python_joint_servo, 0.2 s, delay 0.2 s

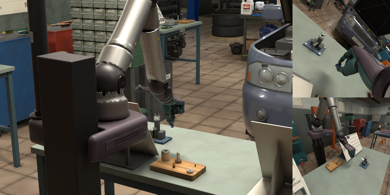R joints -13 48 0 112 8 -27 -6, 570 124 983, 16 0 -99, 97 18 15, 2, tips 15 33 124, 16 56 126, 7 44 68, -10 41 60, -21 40 54. Torso joints 853. Base. Camera -969 -989 1619, 75 61 -27, 63 -78 -2
arm.servo_j([-0.228, 0.843, 0.007, 1.958, 0.138, -0.465, -0.111])
arm.gripper.move(0.002)
arm.move_thumb(0.015, 0.033, 0.124)
arm.move_index(0.016, 0.056, 0.126)
arm.move_middle(0.007, 0.044, 0.068)
arm.move_ring(-0.010, 0.041, 0.060)
arm.move_little(-0.021, 0.040, 0.054)
torso.move(0.853)
base.move(0.000, 0.000, 0.000)

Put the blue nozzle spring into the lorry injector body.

arm.servo_j([-0.360, 0.894, 0.013, 1.735, 0.140, -0.379, -0.180])
arm.gripper.move(0.000)
arm.move_thumb(0.015, 0.038, 0.123)
arm.move_index(0.017, 0.051, 0.124)
arm.move_ring(-0.010, 0.042, 0.059)
